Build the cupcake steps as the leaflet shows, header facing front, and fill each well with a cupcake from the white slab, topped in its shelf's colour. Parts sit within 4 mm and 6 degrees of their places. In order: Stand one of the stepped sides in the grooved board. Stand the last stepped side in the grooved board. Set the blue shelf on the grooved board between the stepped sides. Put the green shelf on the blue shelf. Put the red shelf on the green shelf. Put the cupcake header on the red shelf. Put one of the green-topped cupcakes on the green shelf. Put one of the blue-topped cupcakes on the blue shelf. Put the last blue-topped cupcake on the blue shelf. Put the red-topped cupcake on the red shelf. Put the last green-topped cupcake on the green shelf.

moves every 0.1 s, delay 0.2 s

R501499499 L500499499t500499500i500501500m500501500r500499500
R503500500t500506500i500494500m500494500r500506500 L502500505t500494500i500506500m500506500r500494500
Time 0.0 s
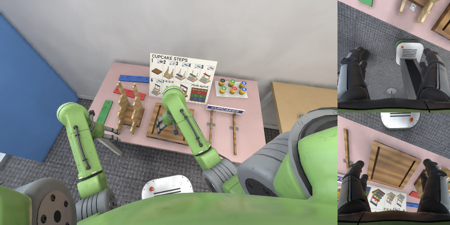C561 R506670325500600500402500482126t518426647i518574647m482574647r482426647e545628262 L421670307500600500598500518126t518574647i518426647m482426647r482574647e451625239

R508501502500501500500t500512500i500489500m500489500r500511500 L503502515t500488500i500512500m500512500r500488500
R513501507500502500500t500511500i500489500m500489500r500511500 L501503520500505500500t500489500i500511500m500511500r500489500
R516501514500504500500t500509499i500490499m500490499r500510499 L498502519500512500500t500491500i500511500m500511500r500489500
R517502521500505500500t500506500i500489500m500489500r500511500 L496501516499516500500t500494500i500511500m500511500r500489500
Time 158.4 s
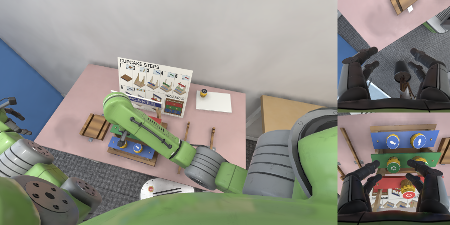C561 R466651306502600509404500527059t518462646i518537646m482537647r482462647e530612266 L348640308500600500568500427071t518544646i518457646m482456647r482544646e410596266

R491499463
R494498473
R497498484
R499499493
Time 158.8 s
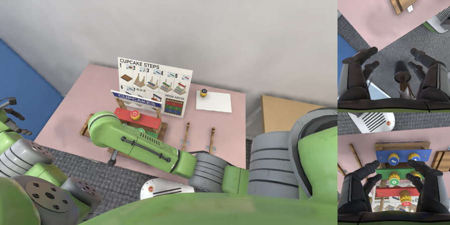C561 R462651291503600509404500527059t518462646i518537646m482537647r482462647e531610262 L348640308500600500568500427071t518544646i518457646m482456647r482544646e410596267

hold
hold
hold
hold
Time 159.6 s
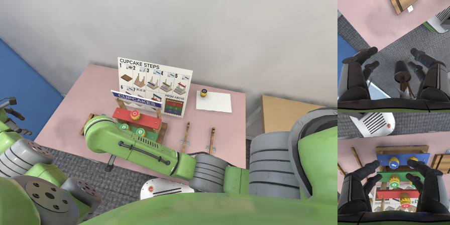C561 R461650289503600509404500527059t518462646i518537646m482537647r482462647e531610262 L348640308500600500568500427071t518544646i518457646m482456647r482544646e410596266

hold
hold
hold
hold
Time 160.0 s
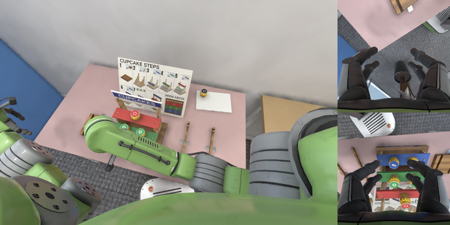C561 R461650289503600509404500527059t518462646i518537646m482537647r482462647e531610262 L348640308500600500568500427071t518544646i518457646m482456647r482544646e410596266

done
